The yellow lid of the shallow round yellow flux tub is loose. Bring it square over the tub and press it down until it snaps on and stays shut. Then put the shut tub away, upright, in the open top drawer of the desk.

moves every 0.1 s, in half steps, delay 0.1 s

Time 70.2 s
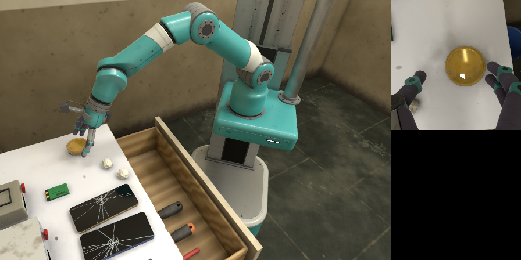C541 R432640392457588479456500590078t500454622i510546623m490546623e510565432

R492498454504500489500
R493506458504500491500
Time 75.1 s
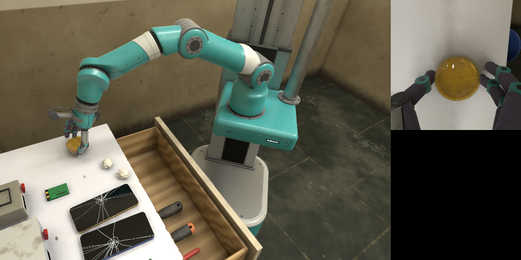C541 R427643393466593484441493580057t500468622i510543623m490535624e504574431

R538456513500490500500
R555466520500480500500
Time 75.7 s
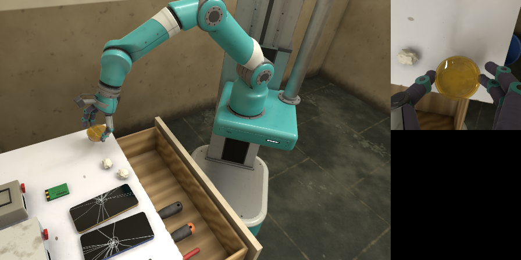C541 R445636400471592475422492562057t500468622i510543623m490535624e516555439

R567502527501466498500
R567502527501466498500
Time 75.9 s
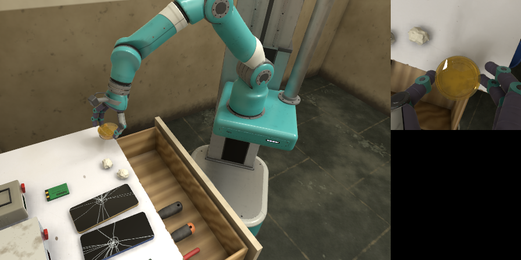C541 R453636403474593472415492552057t500468622i510543623m490535624e520551441

R568506525501466498500
R564518523500468500500
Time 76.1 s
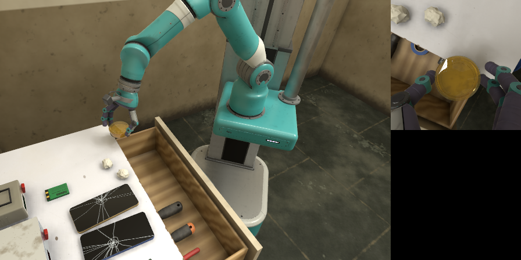C541 R460636405478593469409492541057t500468622i510543623m490535624e523548444

R558534523500470500500
R545556518501476498500
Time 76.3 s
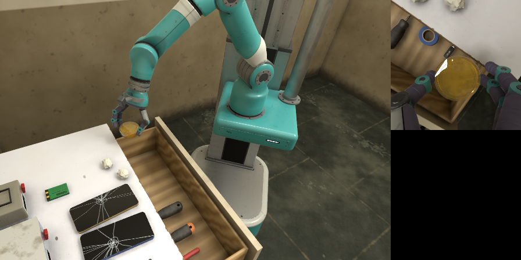C541 R467640408481592467405492530057t500468622i510543623m490535624e525547445

R532576513501484498500
R517592507
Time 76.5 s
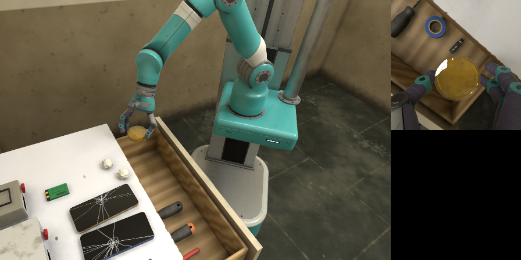C541 R470648409484593466403492524057t500468622i510543623m490535624e523549445

R506598502
R500602500
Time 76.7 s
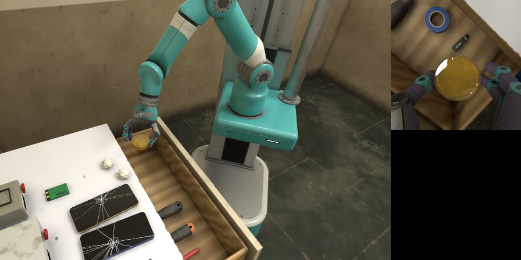C541 R471658409485593466403493524057t500468622i510543623m490535624e517553443

R500600500
R500590500
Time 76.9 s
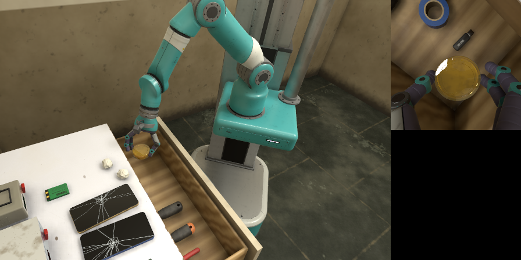C541 R471670409485593466403493524057t500468622i510543623m490535624e510560440

R500576500
R500558500
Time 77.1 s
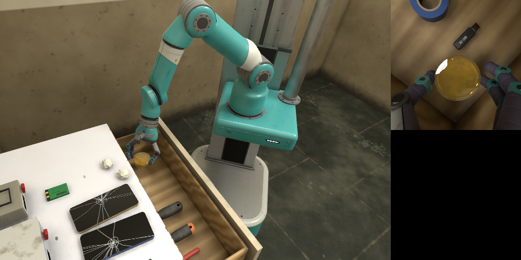C541 R471678409485593466403493524057t500468622i510543623m490535624e506566438

R498540499
R498526499
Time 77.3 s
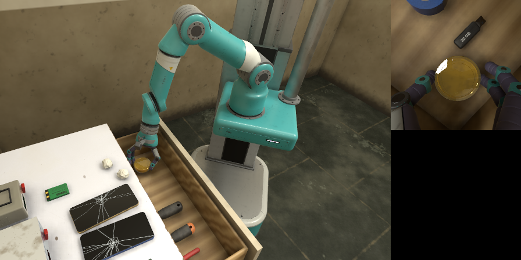C541 R471683409485593466403493524057t500468622i510543623m490535624e503570438

R500518500
hold
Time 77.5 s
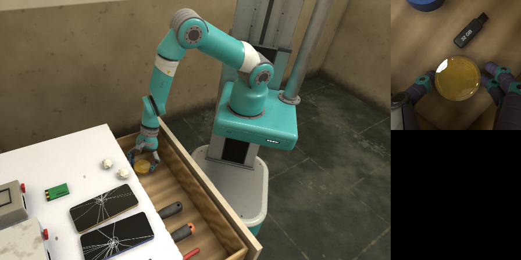C541 R471685409485593466403493524057t500468622i510543623m490535624e502571437

hold
hold
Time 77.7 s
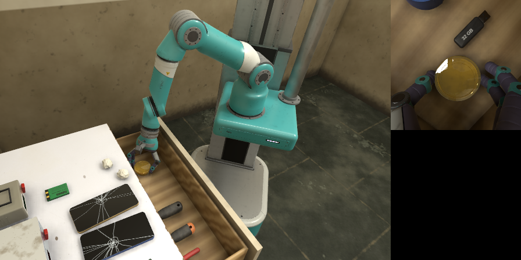C541 R471685409485593466403493524057t500468622i510543623m490535624e502572437

hold
Rt500492500m500506500
hold
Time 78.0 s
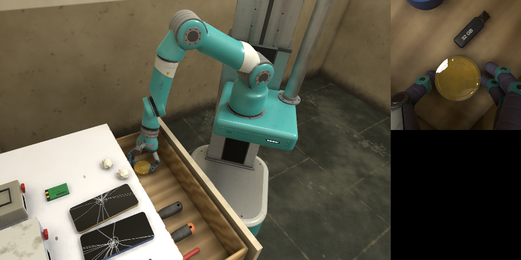C541 R471685409485593466403493524057t500468622i510543623m490535624e502572437

Rt500492500m500507500
Rt500492500m500506500
